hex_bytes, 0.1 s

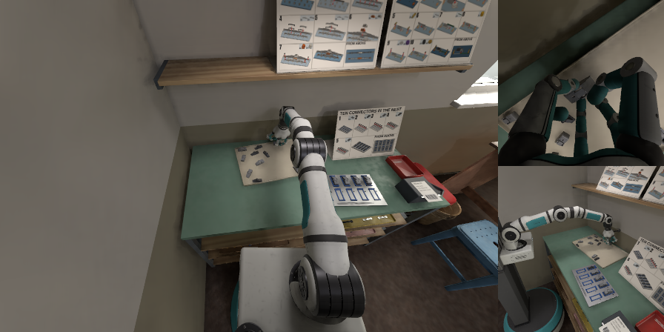R 193 741 827, -4 98 20, 23 20 -95, 24, tips 0 -18 146, 25 -8 108, 11 16 149, -12 18 148, -25 -9 108. Base. Camera 794, 0 77 64, 100 0 0

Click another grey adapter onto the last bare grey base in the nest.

8618EB7A87E97D770FDDC800800800800800800800800800800800800800800800800800800
